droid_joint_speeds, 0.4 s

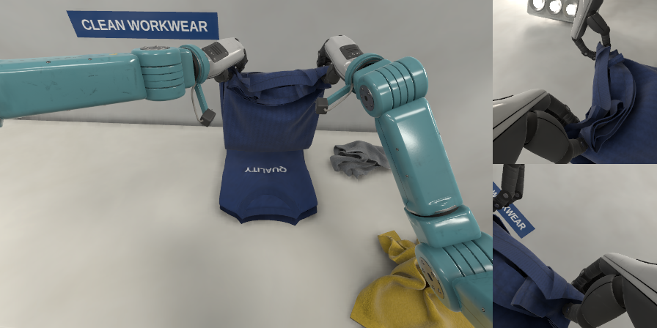R joints 58 15 -21 100 5 -60 17, 699 -176 1154, 74 0 -67, 66 15 73, 5, tips 14 38 123, 21 58 124, 4 59 124. L joints 110 28 -100 89 19 -32 54, 698 34 1154, 78 -6 -62, -41 70 -59, 4, tips 16 -39 123, 21 -58 124, 4 -58 124. Torso joints 288. Base. Head 0 41. Camera 160 0 1351, 75 0 -66, 0 -100 0

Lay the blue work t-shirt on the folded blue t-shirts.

[0.10, -0.05, -0.05, -0.44, -0.02, 0.43, -0.07, 1.00, 0.000, 0.000, 0.000, 0.000, 0.000, 0.000, 0.000, 0.000, 0.000, -0.19, -0.16, 0.09, -0.44, -0.31, 0.18, 0.16, 1.00, 0.000, 0.000, 0.000, 0.000, 0.000, 0.000, 0.000, 0.000, 0.000, -0.001, 0.000, 0.000, 0.000, 0.00, 0.00]
